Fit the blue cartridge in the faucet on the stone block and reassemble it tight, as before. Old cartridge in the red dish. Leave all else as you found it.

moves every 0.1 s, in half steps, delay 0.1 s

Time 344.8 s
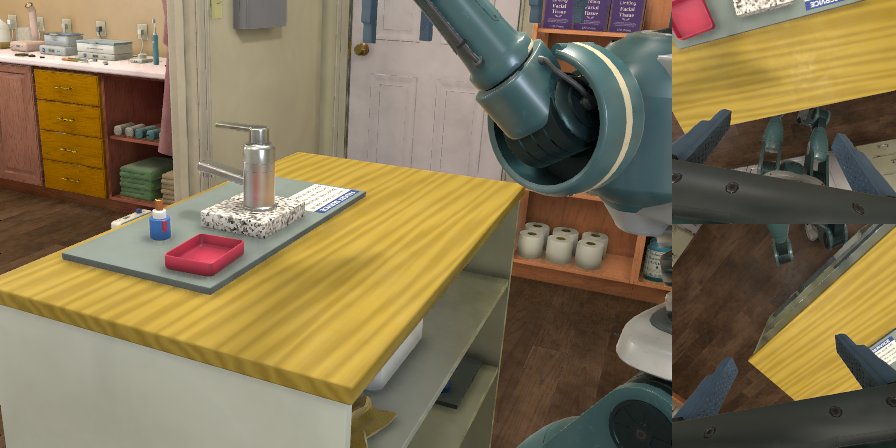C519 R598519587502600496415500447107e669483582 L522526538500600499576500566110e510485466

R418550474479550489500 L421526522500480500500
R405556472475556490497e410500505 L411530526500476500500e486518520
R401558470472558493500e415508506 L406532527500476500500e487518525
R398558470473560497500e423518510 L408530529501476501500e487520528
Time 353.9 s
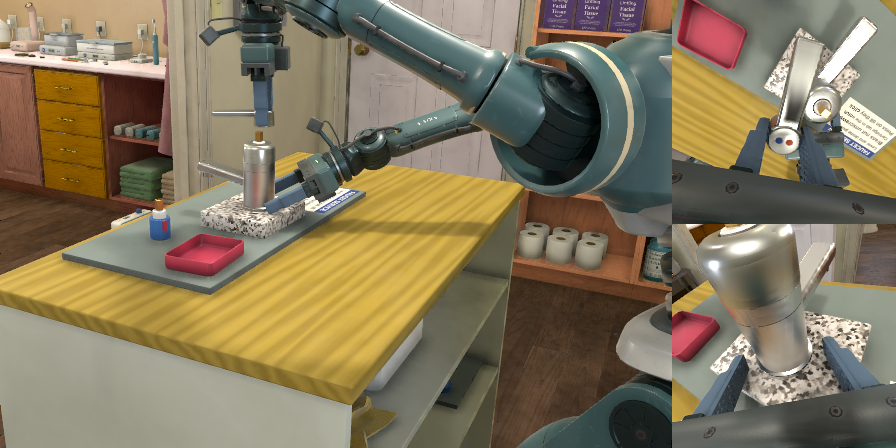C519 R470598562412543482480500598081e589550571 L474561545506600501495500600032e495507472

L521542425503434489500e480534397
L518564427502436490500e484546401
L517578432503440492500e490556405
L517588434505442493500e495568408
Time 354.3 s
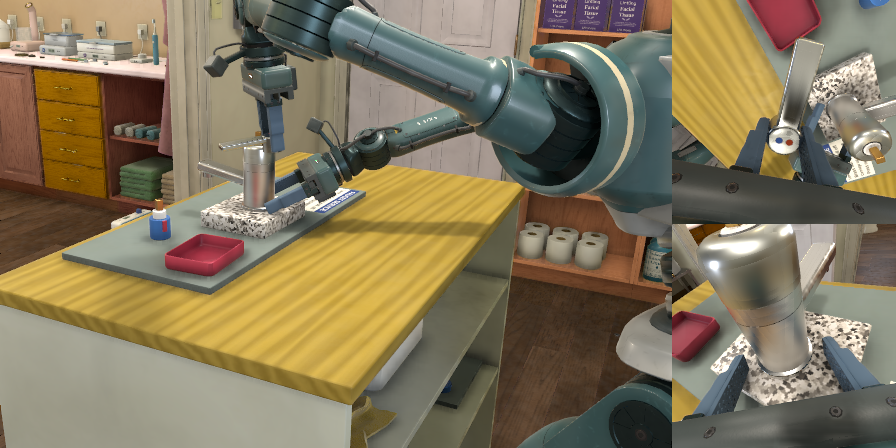C519 R470598562412543482480500598081e589550571 L479571528512599507449500586032e491517450

L515590436505442493500e505568407
L513590440505446493500
L511590452506456495500
L508586466503470497500
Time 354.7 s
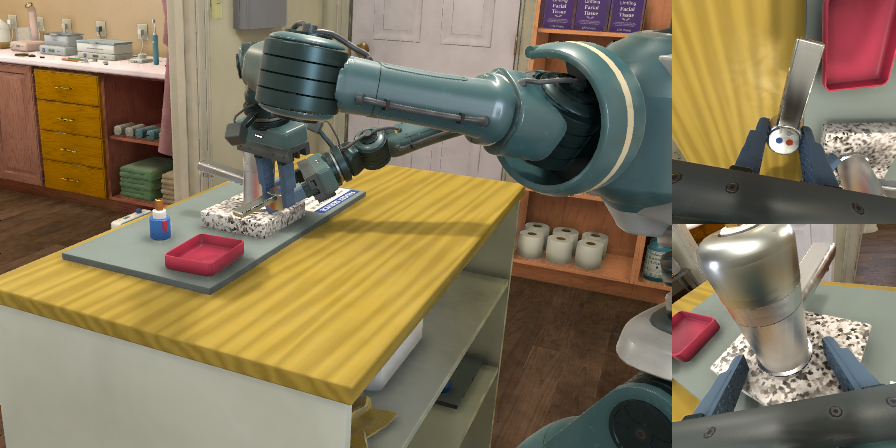C519 R470598562412543482480500598081e589550571 L483591515511598516419500558032e493530432

L501580480501484499500
L499570493500494500500
L497552500500498500500e495518507
L499536501
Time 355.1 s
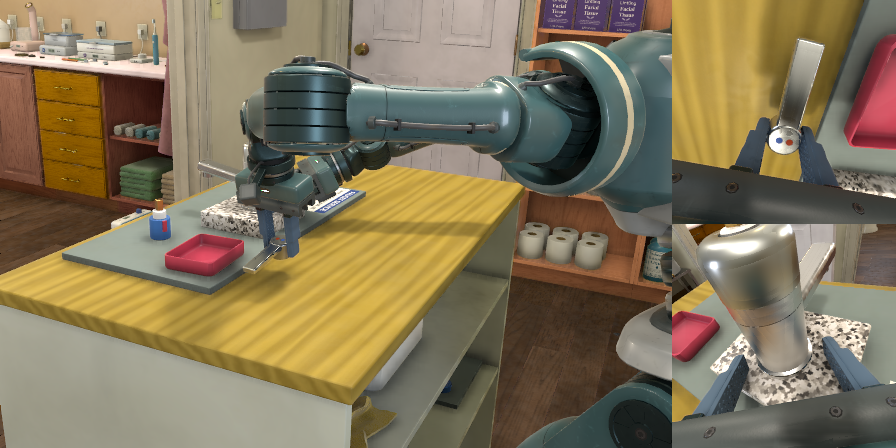C519 R470598562412543482480500598081e589550571 L484607511510598519413500549032e493535431

L497520500
L497510500
hold
hold
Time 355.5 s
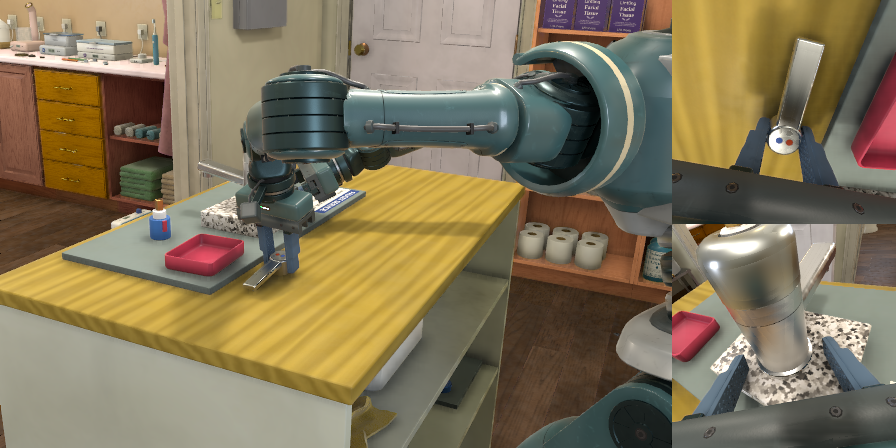C519 R470598562412543482480500598081e589550571 L483610511510598519413500549032e493536431

hold
hold
L497502503
hold
L496502501
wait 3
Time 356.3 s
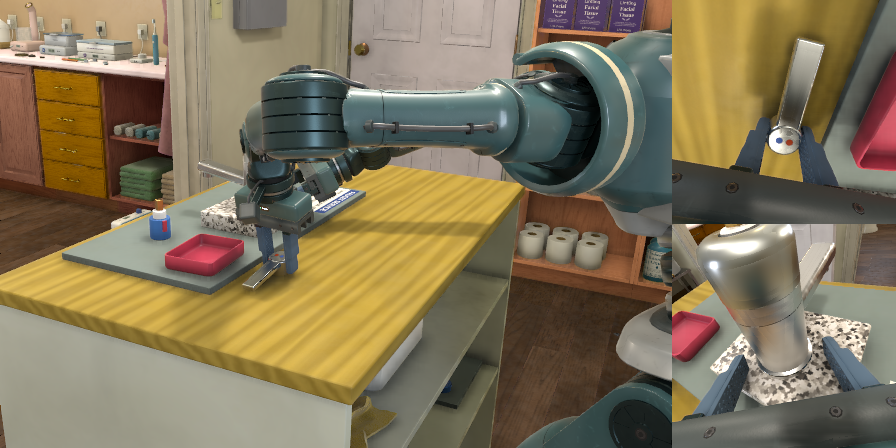C519 R470598562412543482480500598081e589550571 L483610511510598519413499549032e493536431

L499506501
hold
L499508501
hold
hold
L499502501
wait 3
L497502500500500500515
hold
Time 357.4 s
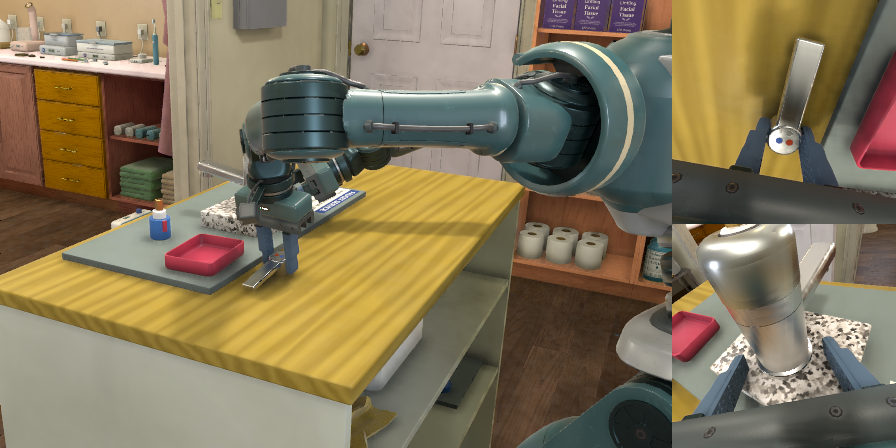C519 R470598562412543482480500598081e589550571 L483610511510598519413499549037e493536431

hold
hold
hold
L497496500
L496482498
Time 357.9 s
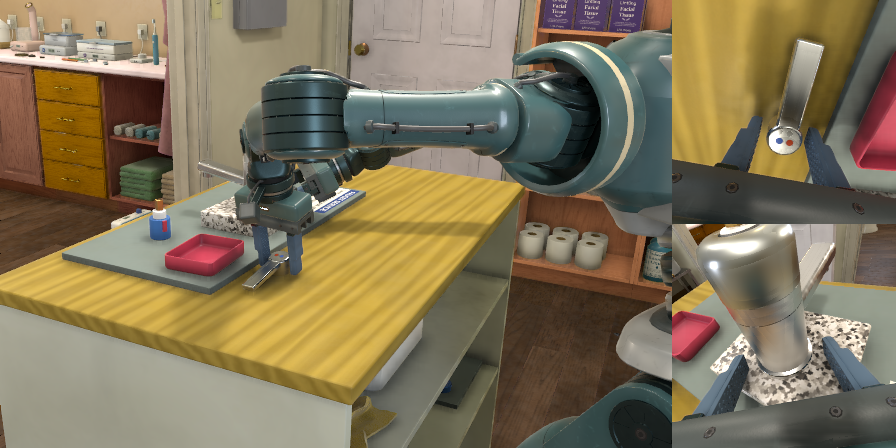C519 R470598562412543482480500598081e589550571 L483610511510598519413499549047e493536431

L495464497499504499500
L491446502497510500504
L488432516494520502500
L488424532493532504510
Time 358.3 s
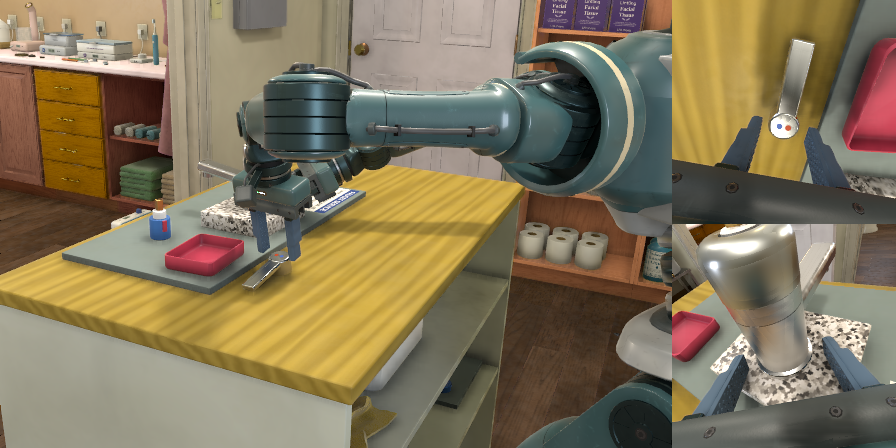C519 R470598562412543482480500598081e589550571 L482600511510598518415499553051e493534431

L487418546491544505500
L484418554491550508506e483452577
L484416560490554509500e488446583
L482416561491556511507e494450583
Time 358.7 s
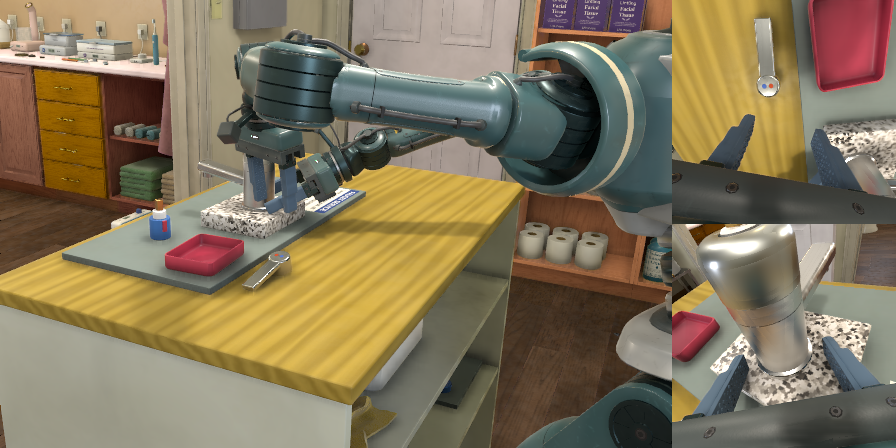C519 R470598562412543482480500598081e589550571 L479582521509599508438499578064e490524447

L481418563494556511500e500456581
L481426565495556510503e505460581
L480440571497558508500e509466586
L477456579498562507500
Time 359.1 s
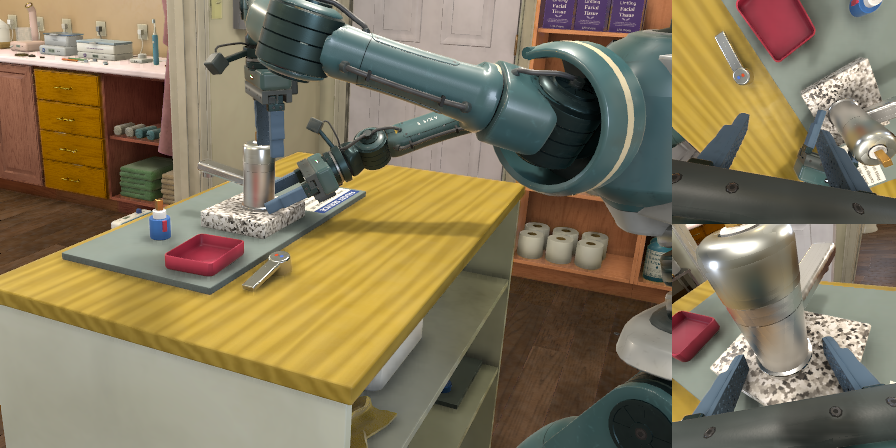C519 R470598562412543482480500598081e589550571 L476565535503600501476500597074e491515465

L472476586500566506500
L471494588500564503500
L473506581501558501500
L478512565500548500500
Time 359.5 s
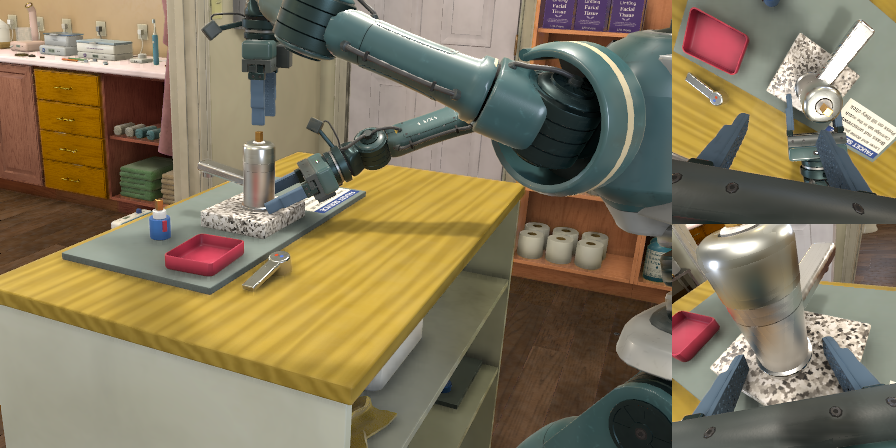C519 R470598562412543482480500598081e589550571 L471559553500600500522500597074e496515486

L483516544500532500500
L490518525501518501500
L494514511
L494510502
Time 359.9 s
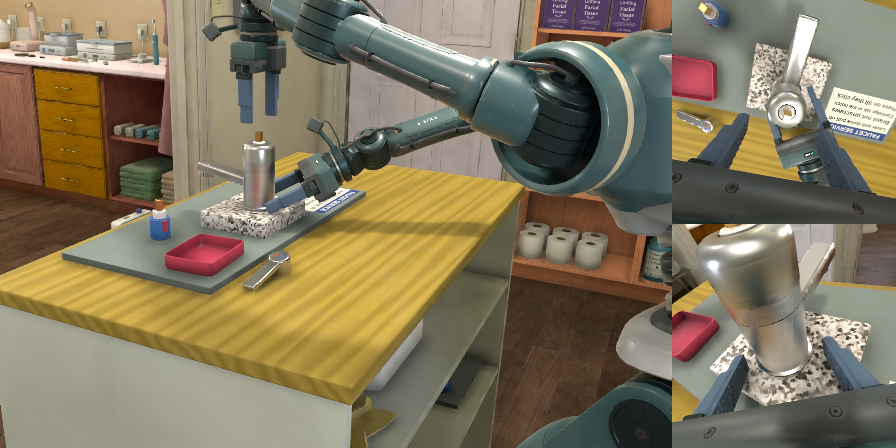C519 R470598562412543482480500598081e589550571 L469562561500600500543500590074e498517494

L496506501
hold
hold
L496510501
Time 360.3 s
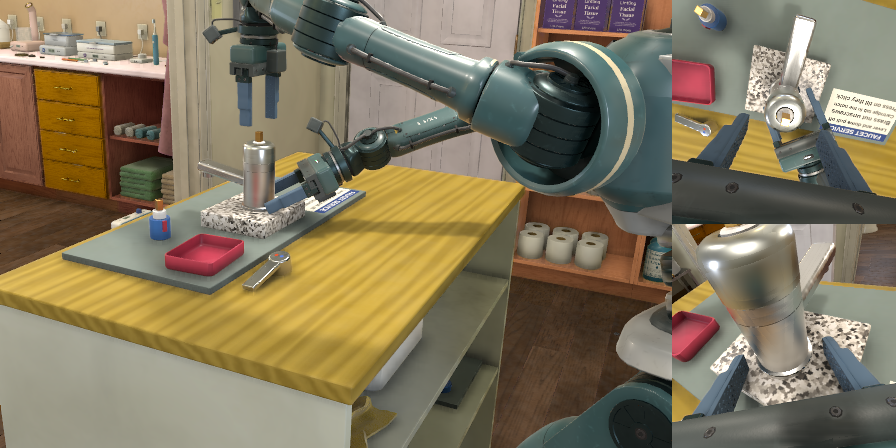C519 R470598562412543482480500598081e589550571 L468562561500600500543500591074e498518494

L497520503
L497536503
L499546501
L497550500
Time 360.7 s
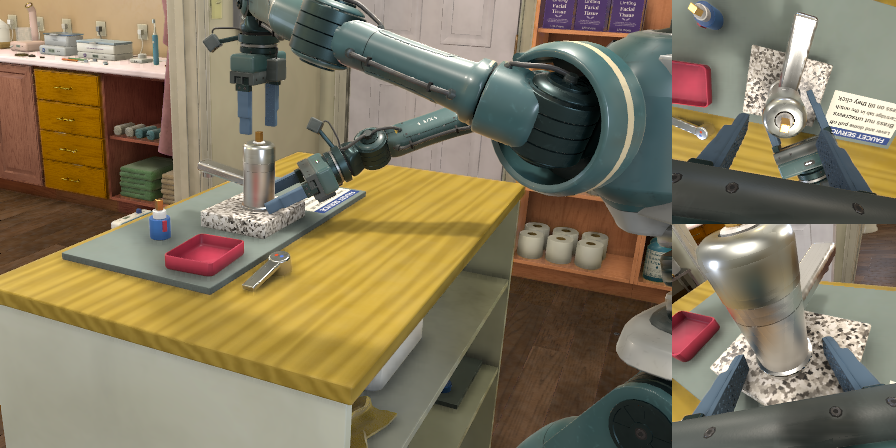C519 R470598562412543482480500598081e589550571 L468569562500600500542500591074e497520493

L499548501
L497544503
L497538503
L497526500
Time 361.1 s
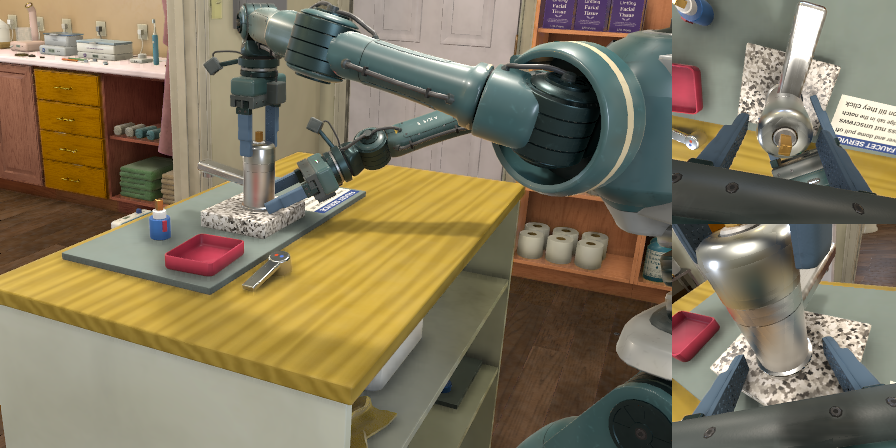C519 R470598562412543482480500598081e589550571 L468577562500600500542500591074e496524492

L497514500
hold
hold
L499502501499500499460
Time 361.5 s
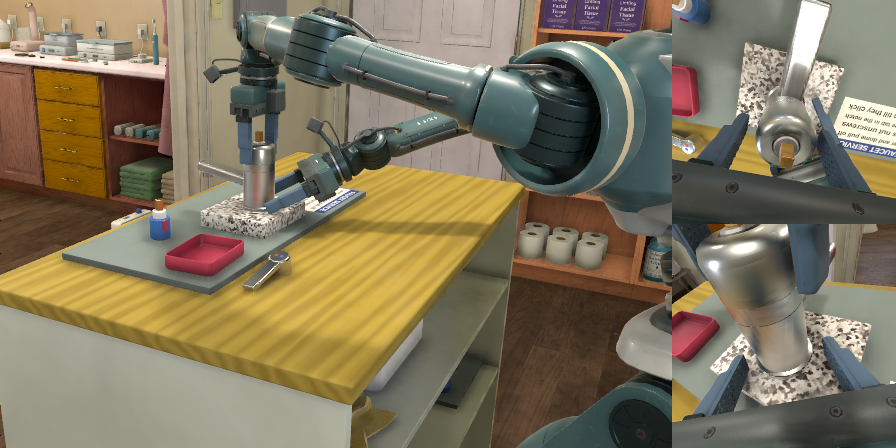C519 R470598562412543482480500598081e589550571 L468579561500600500542500591074e495525492

L499502501499500499460
L497504503500500500460
L497504503500500500460
L497504500500500500490
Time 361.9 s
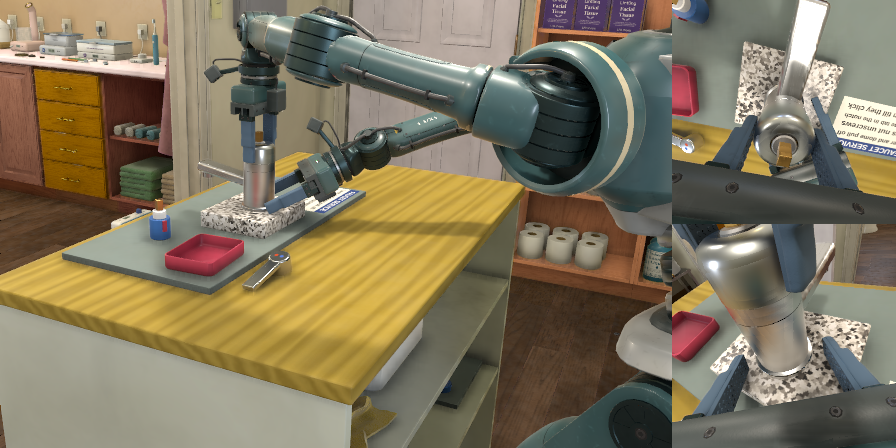C519 R470598562412543482480500598081e589550571 L469579562500600500543500591056e496525493

L497504500500500500490
L497504500500500500490
hold
L496504501
hold
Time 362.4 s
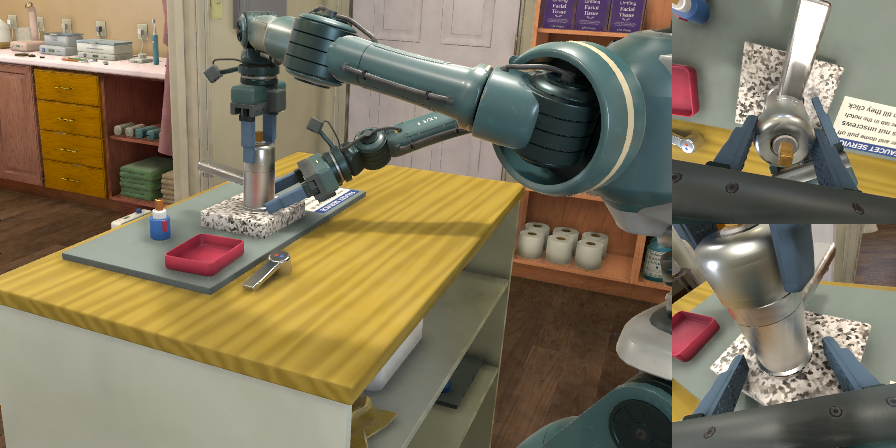C519 R470598562412543482480500598081e589550571 L468579562500600500543500591056e495525492

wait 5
L497506503
hold
hold
L497502503
L497498503
L496490501
L497484500
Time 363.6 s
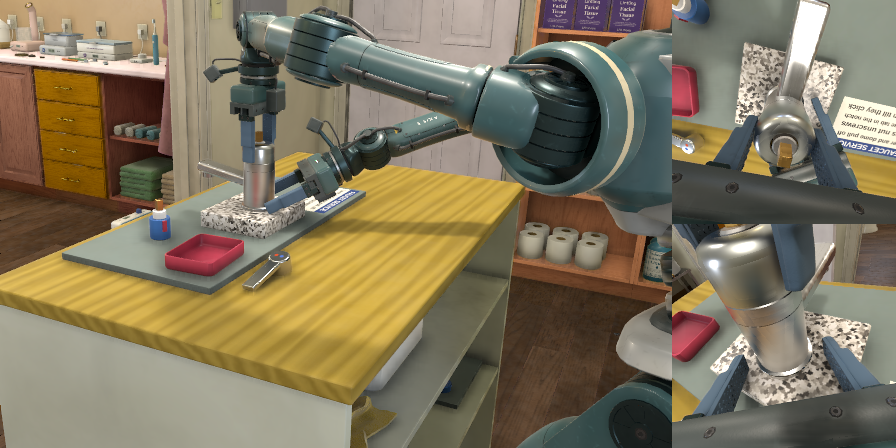C519 R470598562412543482480500598081e589550571 L468578562500600500543500590056e496524492

L497474500
L499468501
L497460503
L497456500
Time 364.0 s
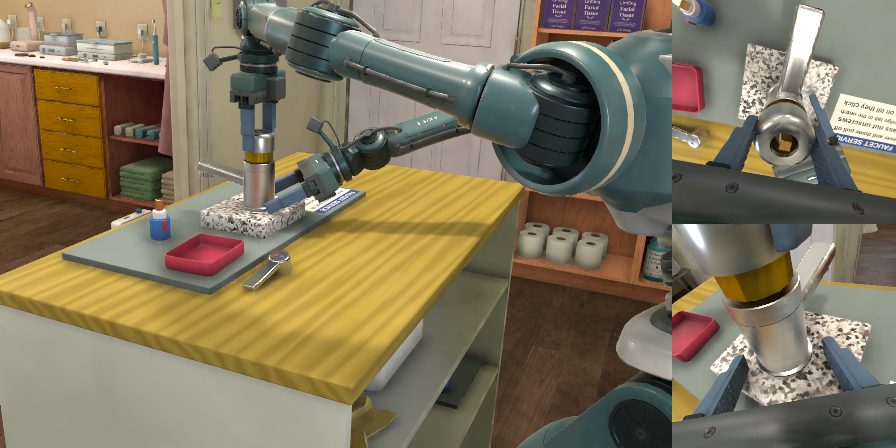C519 R470598562412543482480500598081e589550571 L468572562500600500542500591056e497521493

L499456490
L506464476e496474471
L510476451e484476440
L516488427e477484411
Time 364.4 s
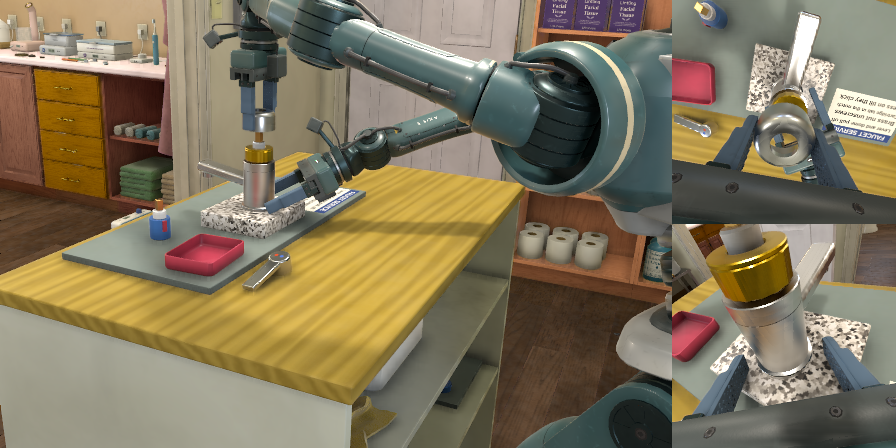C519 R470598562412543482480500598081e589550571 L469563558499600500543500590056e495516486

L521500409
L526512399
L526528399
L523542402
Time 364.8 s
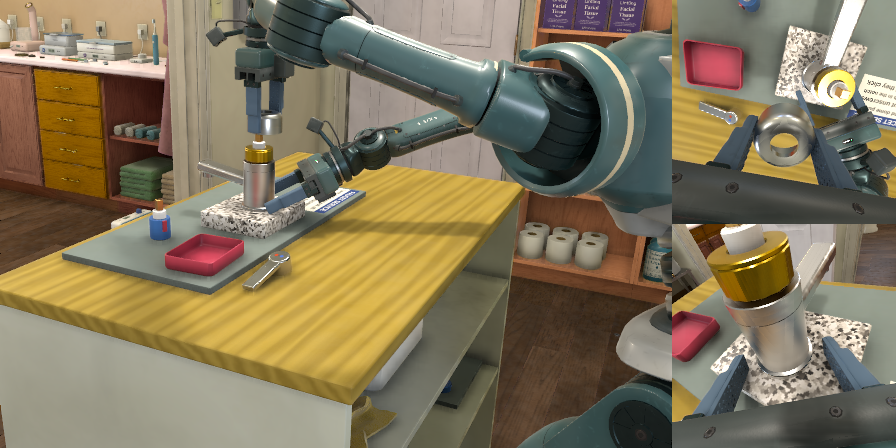C519 R470598562412543482480500598081e589550571 L475563538499600501543500590056e490518462

L521552406
L521558409
L522562411e512534409
L522564411
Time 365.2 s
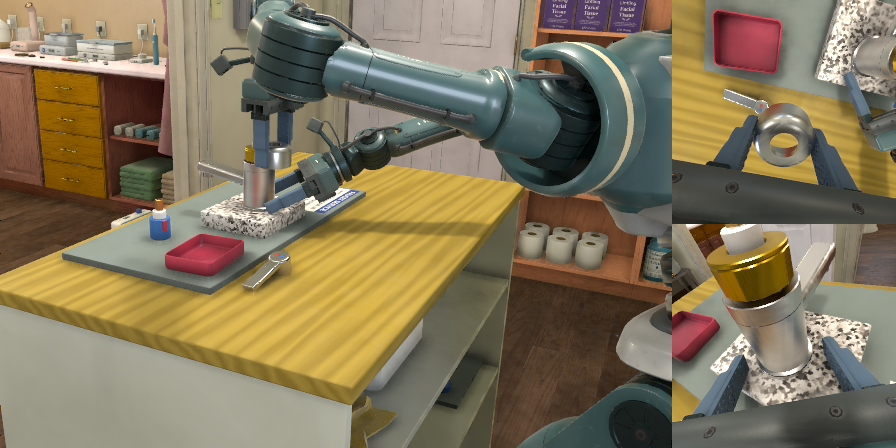C519 R470598562412543482480500598081e589550571 L480574517500600500543500590056e491525441

L522562411
L519562410
L519562413497500500500
L520564420
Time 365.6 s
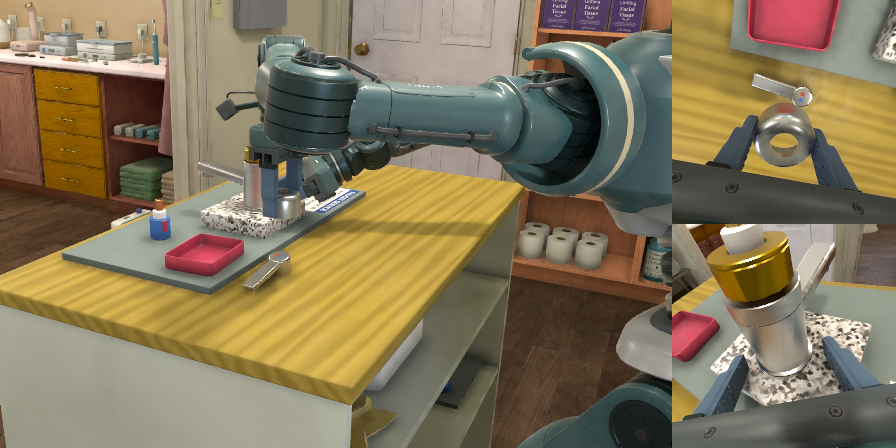C519 R470598562412543482480500598081e589550571 L485587498500600501543499590056e498536422

L515568439
L508570458
L503570479
L499564493
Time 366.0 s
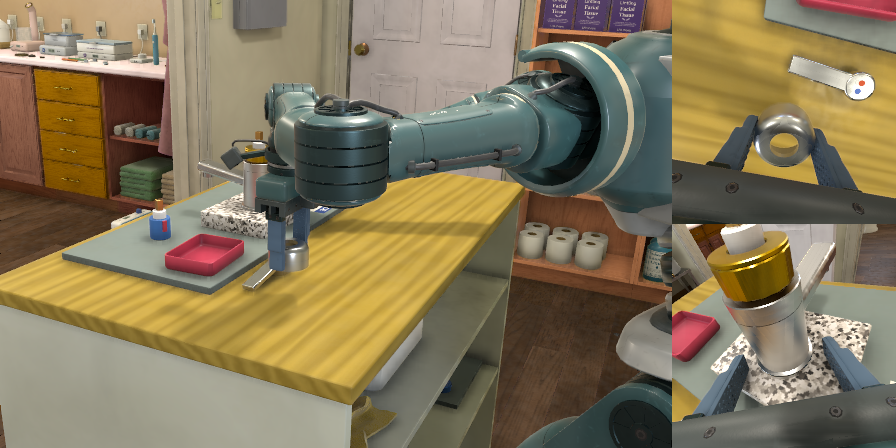C519 R470598562412543482480500598081e589550571 L488602486500600500543500590056e503542413

L497548500
L497532500
L499518501
L497510503
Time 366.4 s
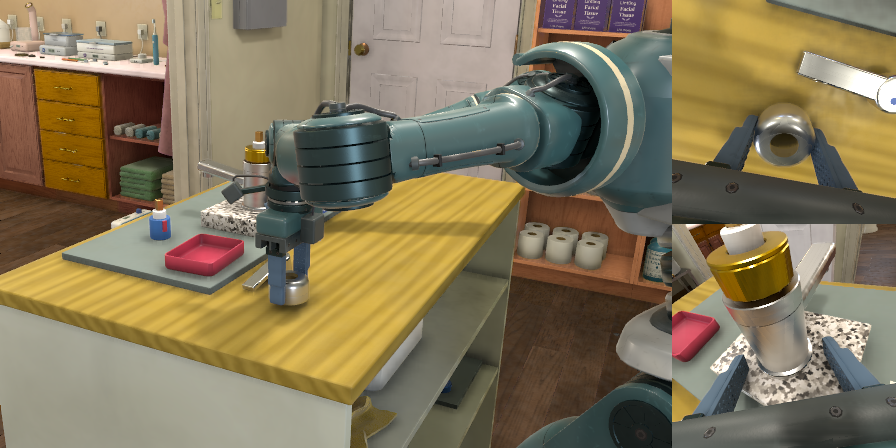C519 R470598562412543482480500598081e589550571 L488611485500600500543500590056e503542414

hold
hold
hold
L499504501500500500515
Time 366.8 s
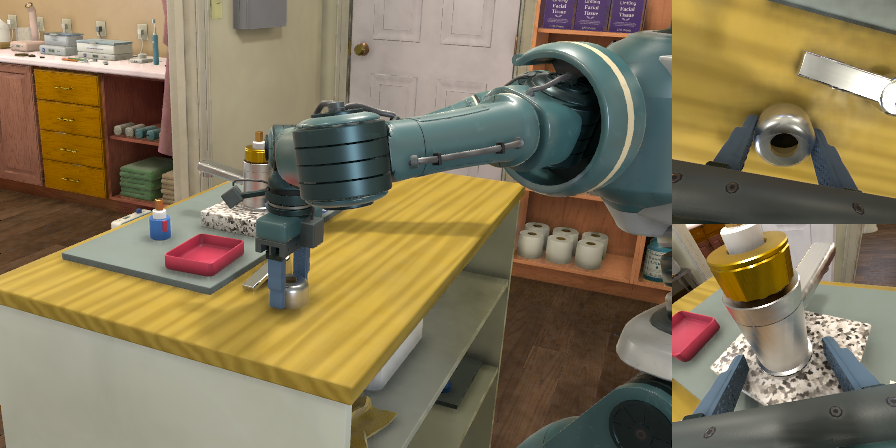C519 R470598562412543482480500598081e589550571 L488611486501600500543500590056e503542414

hold
hold
hold
L497496500
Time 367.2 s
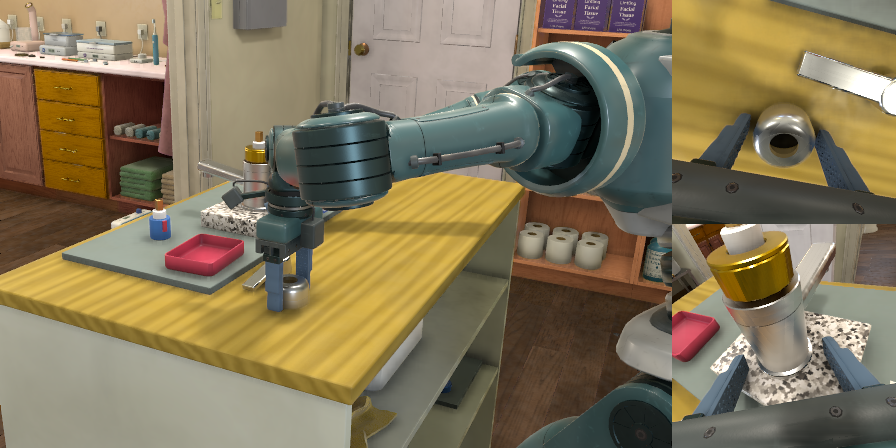C519 R470598562412543482480500598081e589550571 L488611486500600500543500590071e503542414

L497488500
L498474504
L497458508
L492444521500502500500
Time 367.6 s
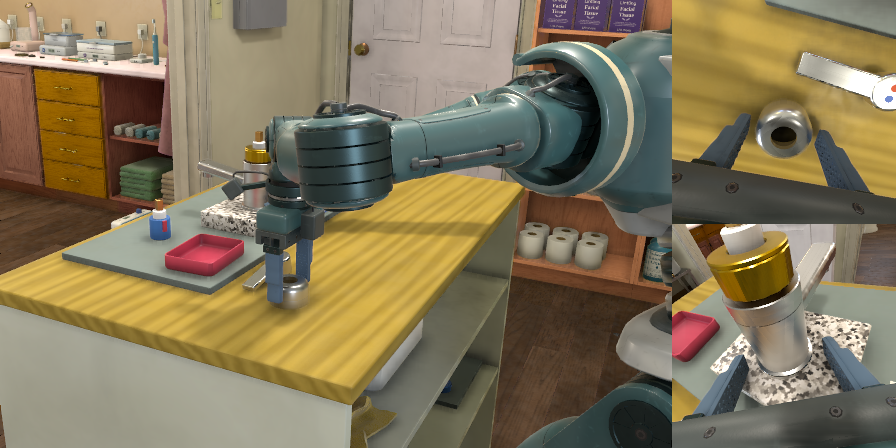C519 R470598562412543482480500598081e589550571 L488605486500600500543500590071e503542413

L488436538500506500500
L482432558500510500500
L479434575499514499500e459456571
L477436585499516499497e458448583
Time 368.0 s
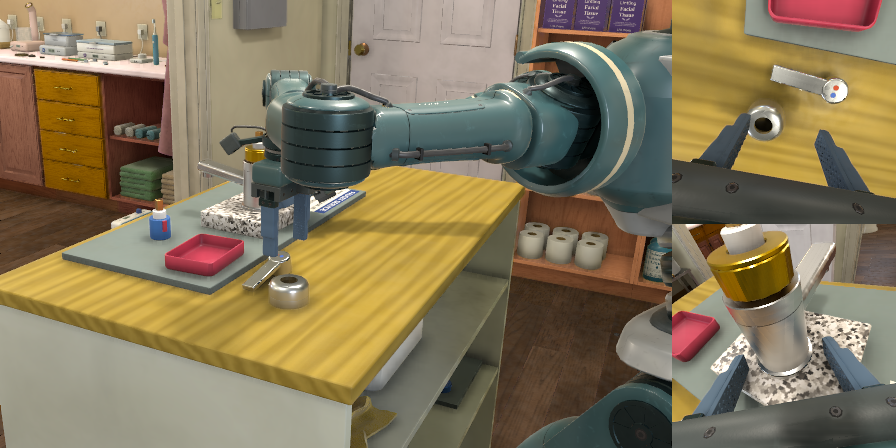C519 R470598562412543482480500598081e589550571 L485591497500600500549500587071e497536424

L475436586500516500500e467446583
L475436586500516500500
L475436586500516500500
L475436589501518499500
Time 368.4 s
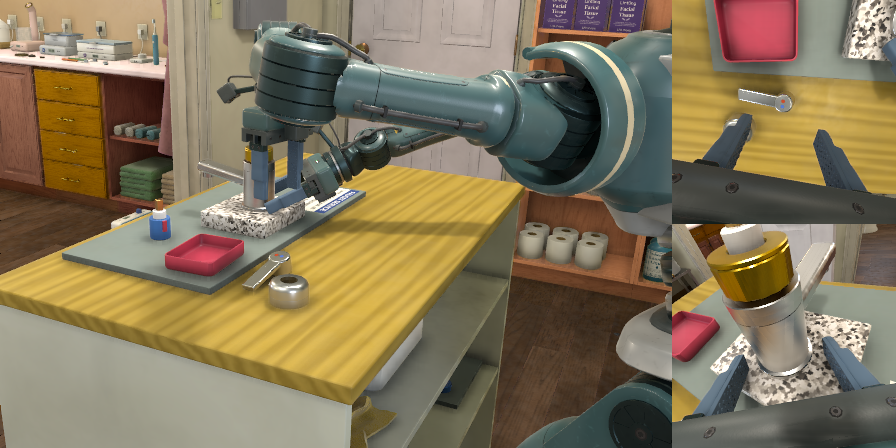C519 R470598562412543482480500598081e589550571 L480576516500600499559501581068e491525443

L474438588501518499500
L474442588500516500500
L474452591500518500500
L473464596500522500500
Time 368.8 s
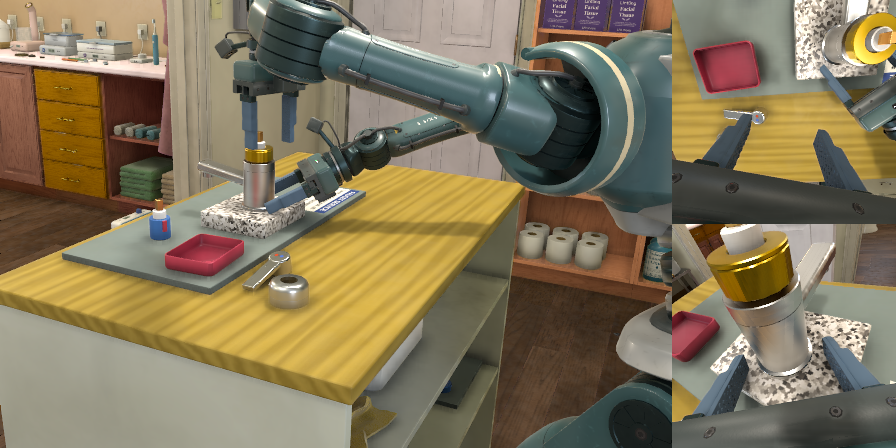C519 R470598562412543482480500598081e589550571 L475563535501600499569500572068e491517463

L470480599501524501500e518482607
L470494596501524501500e524492608
L472504586500522500500e528504601
L478512568500518500500
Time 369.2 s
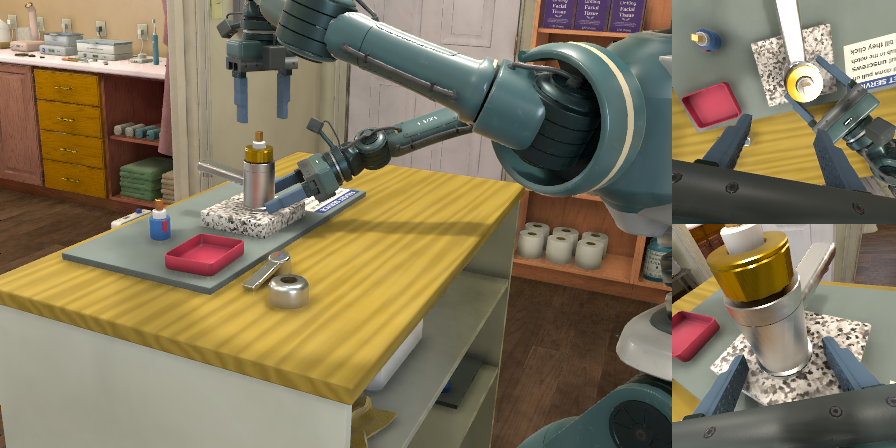C519 R470598562412543482480500598081e589550571 L470560555501600499581500559068e496516487

L485516546501512501500
L487516525501506501500
L492514509
L494510502
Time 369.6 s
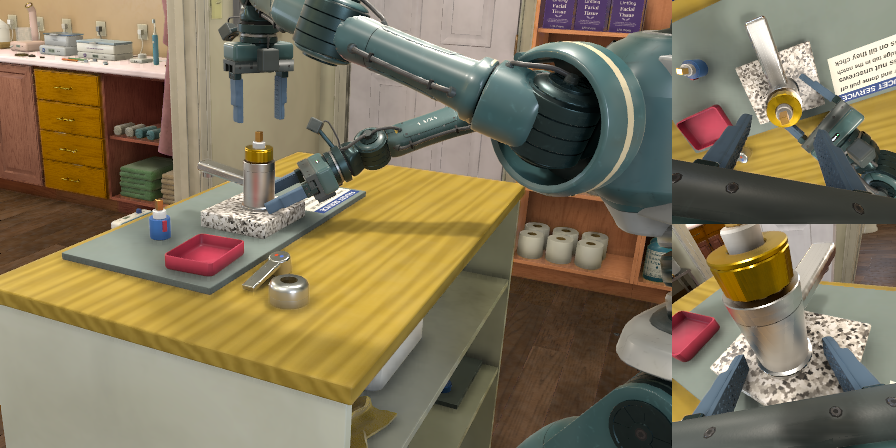C519 R470598562412543482480500598081e589550571 L468562562500600500584500554068e499518495

hold
hold
hold
L497510500500500500497
L499520501
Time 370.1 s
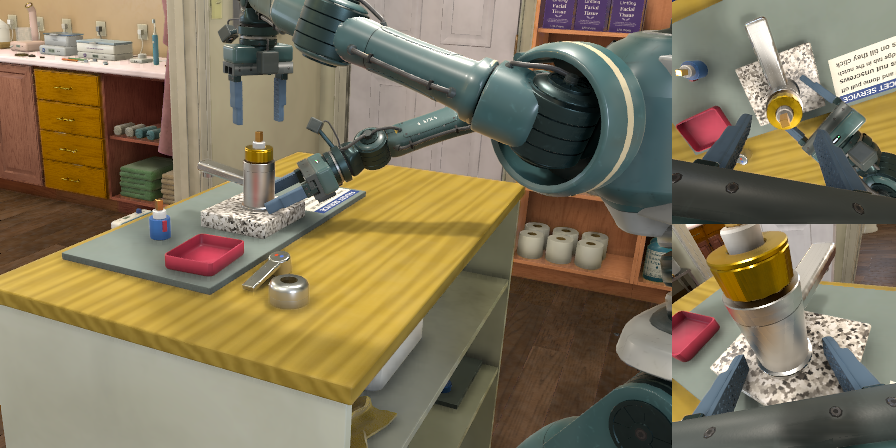C519 R470598562412543482480500598081e589550571 L468563562500600500584500554066e498518494

L499534501
L497544500
L496548501
L499548501
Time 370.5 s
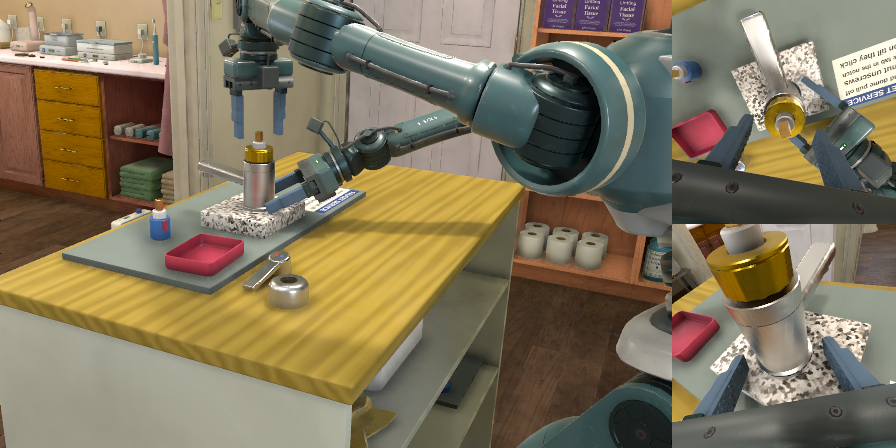C519 R470598562412543482480500598081e589550571 L468571562500600500584500554065e497521493

L499544501
L497536500
L496524501
L497514503
